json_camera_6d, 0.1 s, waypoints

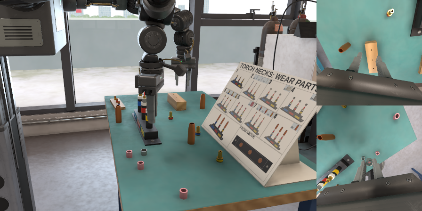R -17 24 747, 0 95 31, -21 30 -93, 20. L 116 -108 1241, 0 95 31, -99 -3 10, 42. Base. Camera 414, 1 -95 -31
{"right": {"position": [-0.017, 0.024, 0.747], "rotation": [0.977, 0.065, -0.201, -0.211, 0.303, -0.929], "gripper": 0.020}, "left": {"position": [0.116, -0.108, 1.241], "rotation": [-0.101, 0.308, -0.946, -0.995, -0.034, 0.095], "gripper": 0.042}, "base": [0.000, 0.000, 0.000]}

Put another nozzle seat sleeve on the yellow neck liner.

{"right": {"position": [-0.023, -0.029, 0.814], "rotation": [0.976, 0.073, -0.205, -0.218, 0.301, -0.928], "gripper": 0.016}, "left": {"position": [0.116, -0.108, 1.241], "rotation": [-0.101, 0.308, -0.946, -0.995, -0.033, 0.096], "gripper": 0.042}, "base": [0.000, 0.000, 0.000]}
